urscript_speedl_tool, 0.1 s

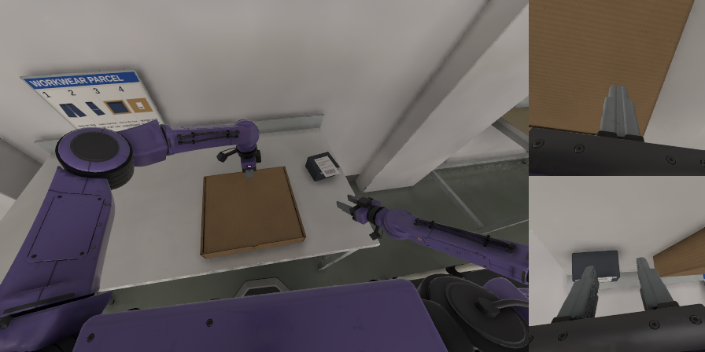R 333 651 337, -36 63 69, -87 5 -50, 49. L -59 566 418, 0 100 0, -15 0 99, 0. Base. Head -6 54. Camera 743, 0 81 58, 100 0 0

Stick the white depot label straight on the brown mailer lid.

speedl(in_tool([-0.030, -0.069, 0.043, 0.20, -0.30, 1.24]), a=5) # right
rq_move(122) # right
speedl(in_tool([0.000, 0.000, 0.000, 0.00, 0.00, 0.00]), a=5) # left
rq_move(254) # left
set_base([0.000, 0.000, 0.00])
set_head([0.00, 0.00])
